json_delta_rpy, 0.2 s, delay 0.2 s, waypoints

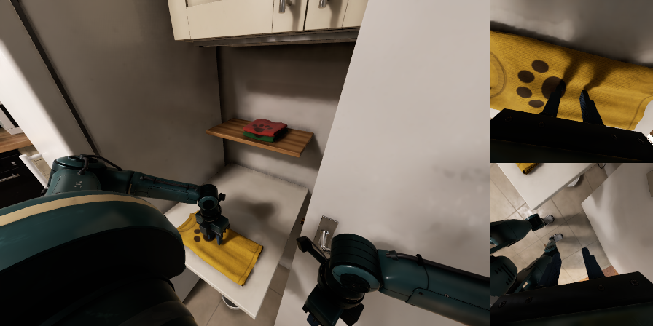R 306 19 983, 0 1 -100, 98 -18 0, 40. L 314 382 886, 1 -1 -100, 14 -99 1, 34. Base. Head 40 32. Camera 98 58 1450, 65 54 -53, 64 -77 0

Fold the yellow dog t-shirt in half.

{"right": {"position": {"x": 0.1, "y": -0.1, "z": 0.2}}, "left": {"position": {"x": 0.0, "y": 0.0, "z": -6.0}, "rotation": {"roll": 0.0, "pitch": 0.0, "yaw": -0.6}}, "base": {"forward": 0.0, "left": -0.1, "turn_left": 0.0}}
